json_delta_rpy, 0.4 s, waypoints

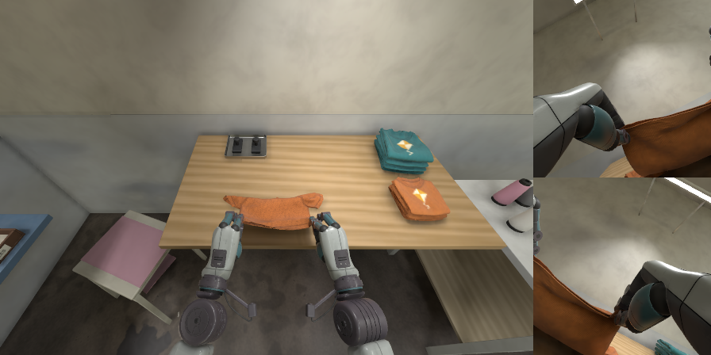R 503 -149 123, 86 14 -48, 48 3 87, 0, tips 20 46 154, 29 63 155, 7 60 154. L 503 81 128, 87 -13 -48, -48 1 -88, 0, tips 24 -52 154, 25 -69 156, 6 -60 154. Base. Head 0 48. Camera 188 -2 673, 67 0 -74, 0 -100 0

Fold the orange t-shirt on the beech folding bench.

{"right": {"position": {"x": 27.0, "y": 1.1, "z": 38.5}, "rotation": {"roll": 0.0, "pitch": 5.5, "yaw": 0.1}, "thumb": {"thumb_x": 4.8, "thumb_y": 32.1, "thumb_z": -13.5}, "index": {"index_x": -1.0, "index_y": -21.9, "index_z": -9.2}, "middle": {"middle_x": 0.3, "middle_y": -9.1, "middle_z": -5.2}}, "left": {"position": {"x": 27.7, "y": 1.0, "z": 37.5}, "rotation": {"roll": 0.0, "pitch": 5.9, "yaw": -0.5}, "thumb": {"thumb_x": 0.9, "thumb_y": -29.5, "thumb_z": -12.6}, "index": {"index_x": 4.0, "index_y": 23.0, "index_z": -9.2}, "middle": {"middle_x": 0.5, "middle_y": 8.3, "middle_z": -4.0}}, "base": {"forward": 0.0, "left": 0.3, "turn_left": 0.0}}
